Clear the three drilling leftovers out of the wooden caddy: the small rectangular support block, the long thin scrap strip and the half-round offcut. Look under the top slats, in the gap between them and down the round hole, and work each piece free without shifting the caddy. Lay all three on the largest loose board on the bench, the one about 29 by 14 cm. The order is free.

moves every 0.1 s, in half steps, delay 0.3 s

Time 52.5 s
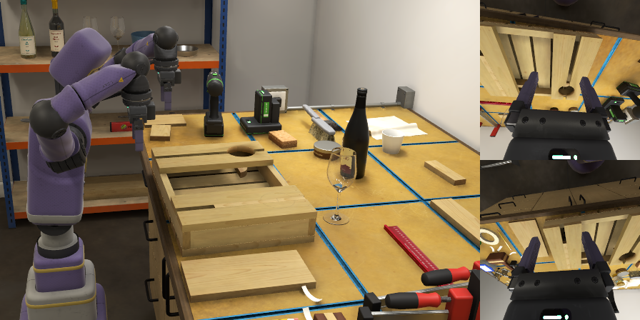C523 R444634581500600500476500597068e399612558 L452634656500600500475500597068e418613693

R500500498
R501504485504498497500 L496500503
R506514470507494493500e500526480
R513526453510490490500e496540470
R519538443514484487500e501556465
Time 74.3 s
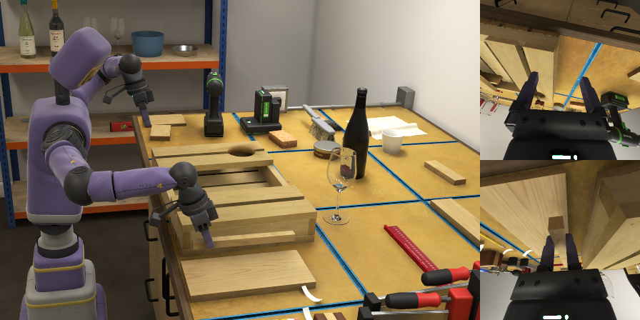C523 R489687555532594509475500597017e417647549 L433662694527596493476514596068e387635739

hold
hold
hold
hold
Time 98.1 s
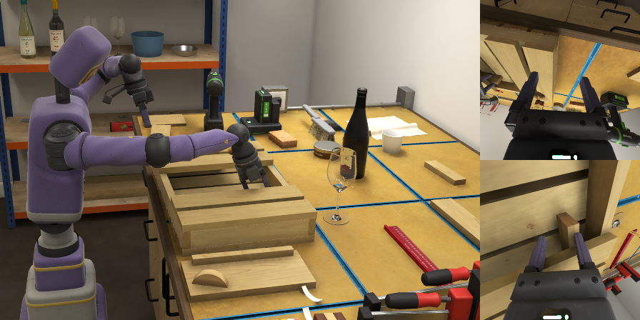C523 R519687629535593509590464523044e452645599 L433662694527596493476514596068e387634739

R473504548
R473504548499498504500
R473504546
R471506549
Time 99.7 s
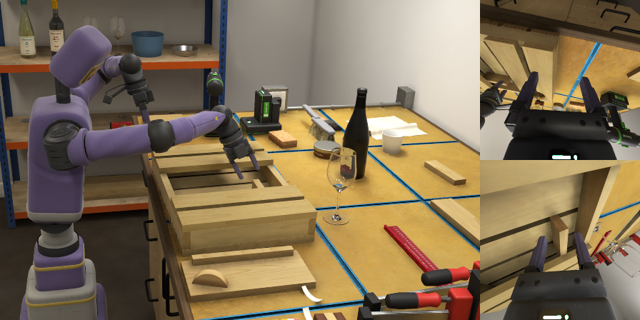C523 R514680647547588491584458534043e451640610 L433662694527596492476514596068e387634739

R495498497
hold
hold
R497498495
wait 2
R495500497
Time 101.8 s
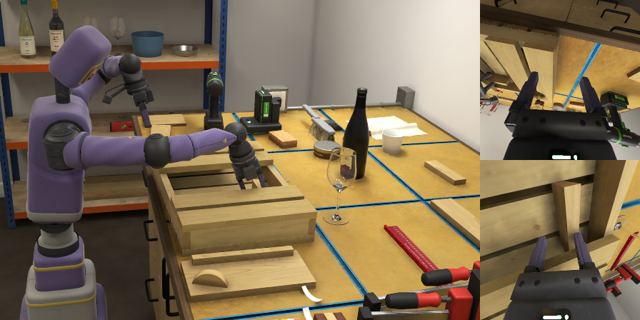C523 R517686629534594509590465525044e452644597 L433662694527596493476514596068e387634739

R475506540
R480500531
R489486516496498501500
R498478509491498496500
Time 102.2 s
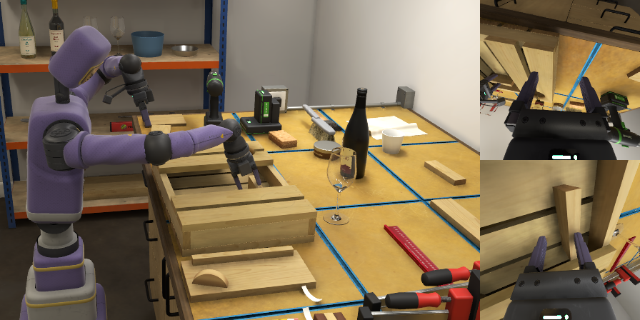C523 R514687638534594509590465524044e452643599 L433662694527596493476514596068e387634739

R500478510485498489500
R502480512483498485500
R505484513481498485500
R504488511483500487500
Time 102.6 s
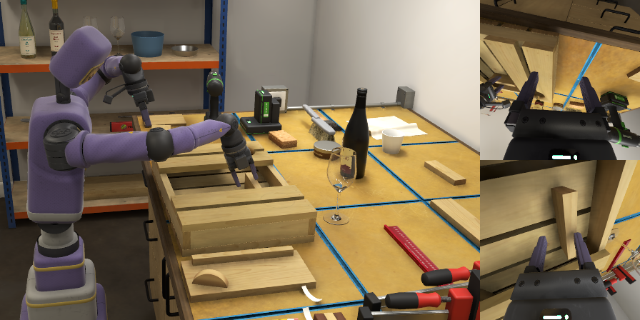C523 R512684642535593507590464526043e452642602 L433662694527596493476514596068e387634739

R502490508487500488500
R498494502493498493500
hold
R497498496500500498500
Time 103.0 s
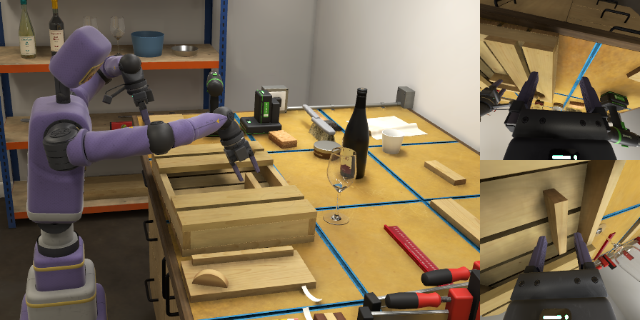C523 R514681646545589495585459532043e452640609 L433662694527596493476514596068e387634739

hold
R495500497500500500500
hold
hold
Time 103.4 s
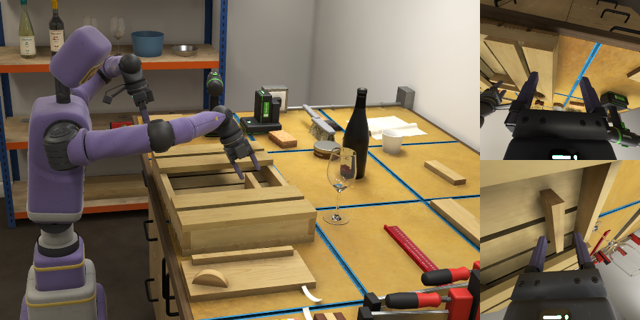C523 R514680646548587492584458534043e451639610 L433662694527596493476514596068e387634739

R495500497
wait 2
R499508494500506500500
R501518494500512500500
R503524493500516500500
R504528491500516500500
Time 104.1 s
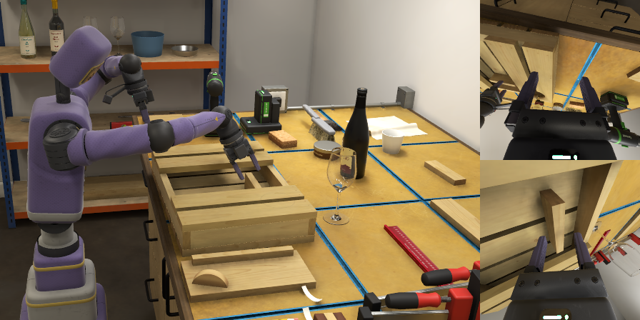C523 R514681646548587492584458534043e451639610 L433662694527596493476514596068e387634739

R504526491500510500500
R505520493
R501512494
hold
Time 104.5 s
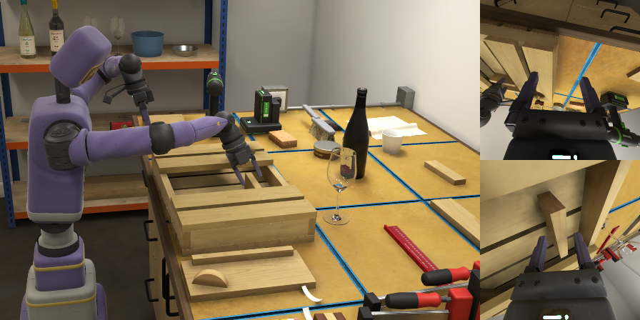C523 R516686646546588486587458525043e451643614 L433662694527596493476514596068e387634739

R495498495
R495498495500500500460
R495498497500500500460
R493498497500500500460
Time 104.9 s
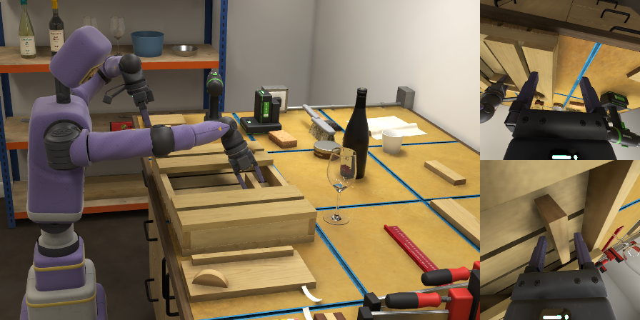C523 R517689645546588486588458524043e451645616 L433662694527596493476514596068e387634739

R493498495500500500472
hold
hold
R493496497
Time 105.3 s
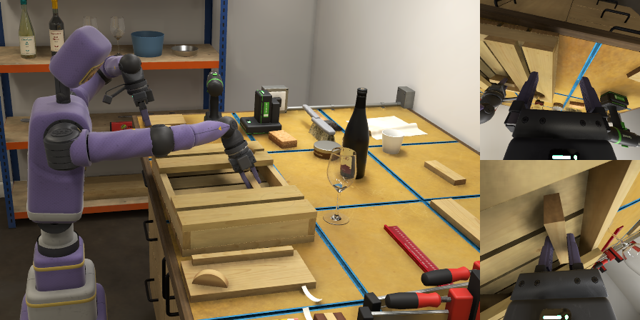C523 R517689645546588485588458524019e451645616 L433662694527596493476514596068e387634739

R490484500
R486470501
R483450497
R480436494
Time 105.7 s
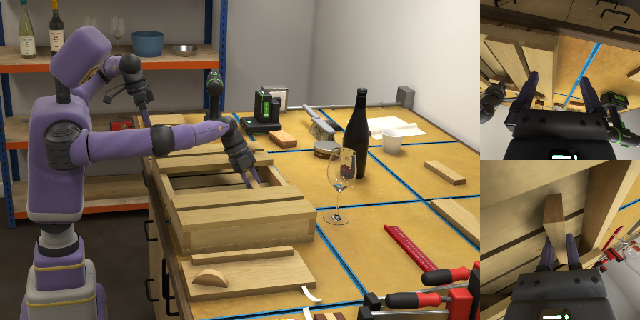C523 R517688645546588485588458524019e451645616 L433662694527596493476514596068e387634739

R480428492e493460497
R482430491
R484444493
R489462496
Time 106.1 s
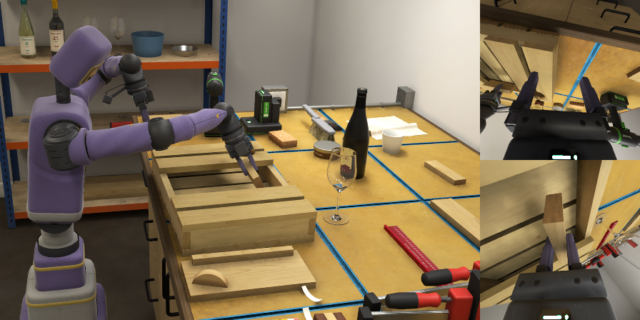C523 R514677645546588485588458524019e451639613 L433662694527596492476514596068e387634739

R493482495
R495494495
hold
hold
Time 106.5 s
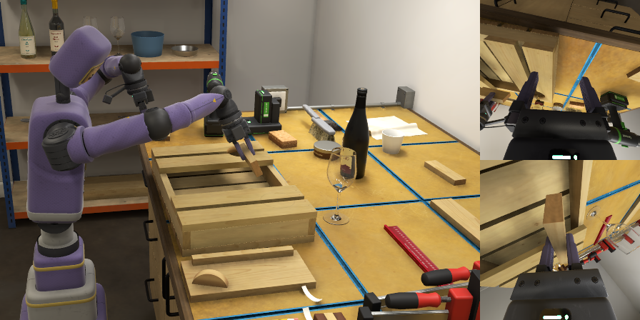C523 R512666645546588485588458524019e449632613 L433662694527596493476514596068e387634739

R493498473498492500500
R489496445495484503500
R486496419491476506500
R484494401489470508500
R483494393487466509500e484498411
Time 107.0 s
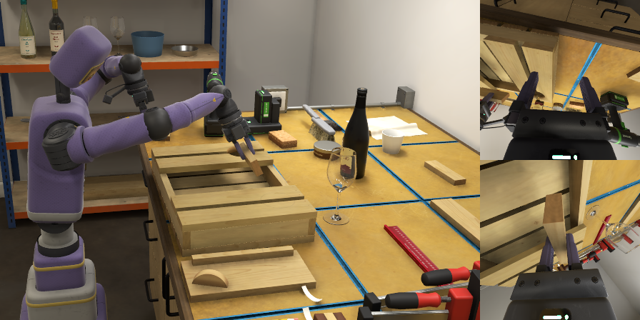C523 R512666643546588486587459527019e450632610 L433662695527596492476514596068e387634739

R483498393487466509500e478498419
R483500395487466509500
R485500395487466509500
R485500395485466509500
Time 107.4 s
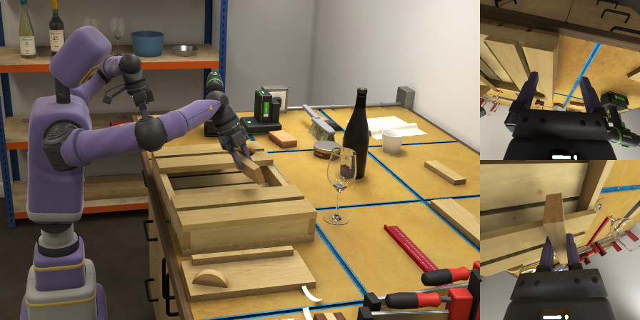C523 R509665623545589489581465548019e448631589 L433662694527596492476514596068e387634739

R483500393485466509500
R483502393487466509500
R485502395487466507500
R485500395485466507500
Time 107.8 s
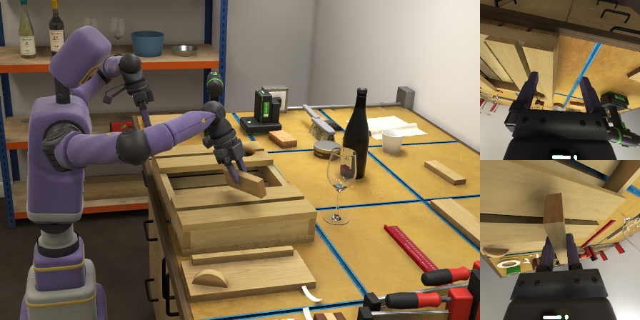C523 R507665600541591492567476570019e441633572 L433662694527596492476514596068e387634739

R483500395485466509500
R483500395487466509500
R486502397487466507500
R484512401487468507500
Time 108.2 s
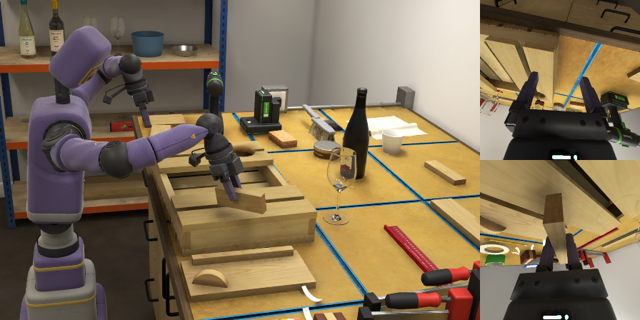C523 R504666576538592493547487587019e434637562 L433662694527596493476514596068e387634739

R484528411489472508500
R488552439494480509500
R494572469498490509500e512518508
R494578491501496506500e507518503
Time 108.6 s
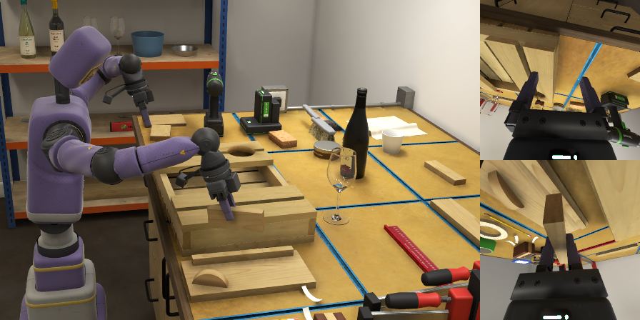C523 R501668553534594495523497597019e431639559 L433662694527596493476514596068e387634739

R494570499501498506500
R494550501
R496530503500500500513
R495512503
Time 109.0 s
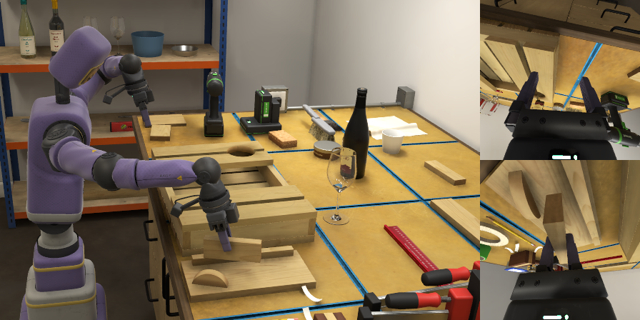C523 R500682544528596496513500599019e431643559 L433662694527596493476514596068e387634739

R495502503
hold
hold
hold
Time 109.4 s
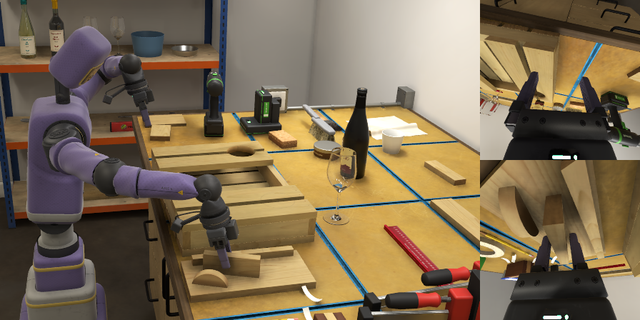C523 R500691544527596496513500599032e431645558 L433662694527596493476514596068e387634739

hold
hold
R497496505
R497494507
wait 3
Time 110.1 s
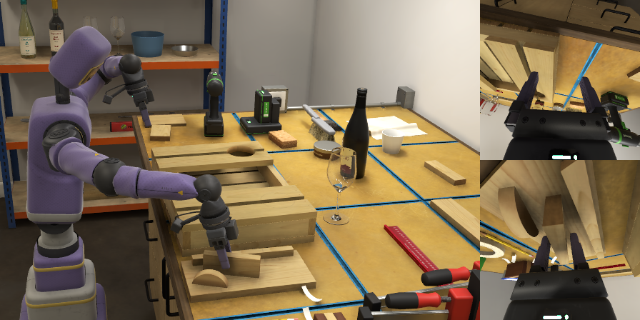C523 R500691545527596496513500599032e432645558 L433662694527596493476514596068e387634739

R493476505
R487452509500500500518
R474432515
R464420522
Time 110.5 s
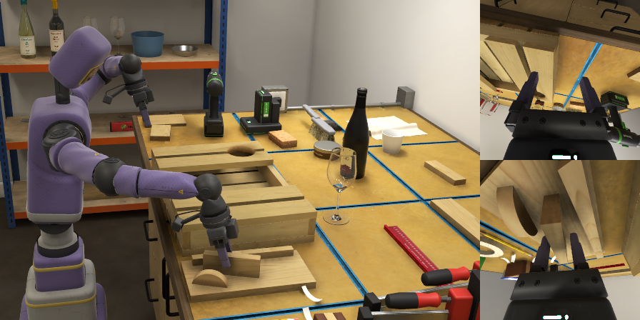C523 R500690545527596496513500599032e432645559 L433662694527596493476514596068e387634739

R458416525
R458418527
R465434521
R474454515
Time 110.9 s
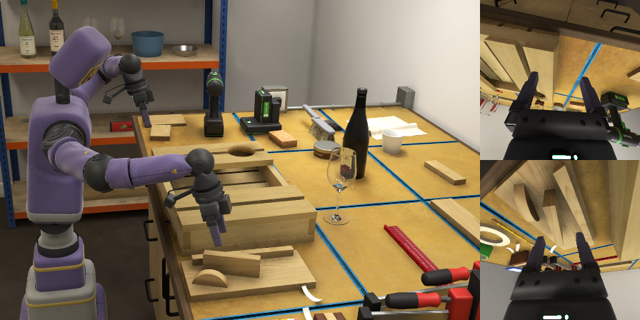C523 R494674548527596496513500599050e427642555 L433662694527596493476514596068e387634739

R485476509
hold
hold
hold
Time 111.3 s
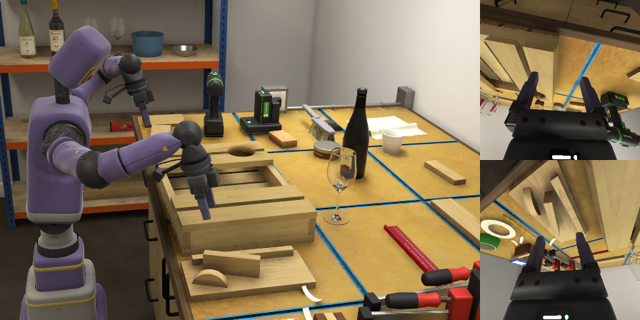C523 R488662552527596496513500599050e424639554 L433662694527596493476514596068e387634739

hold
hold
hold
hold
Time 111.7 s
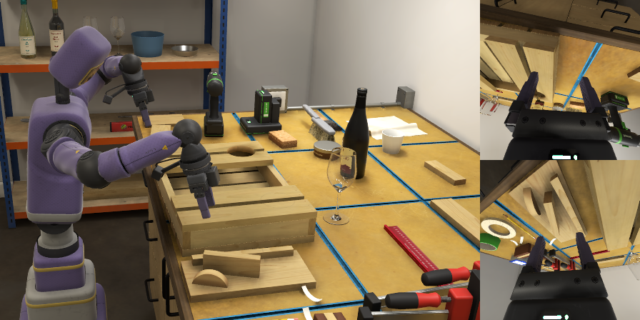C523 R488662552527596497513500599050e424639554 L433662694527596493476514596068e387634739

hold
hold
hold
hold
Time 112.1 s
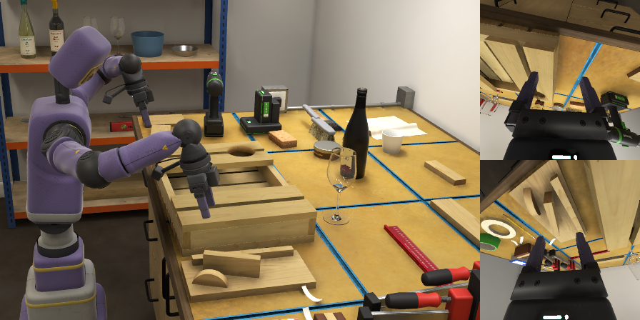C523 R488662552527596497513500599050e424639554 L433662694527596493476514596068e387634739

R496498503
done
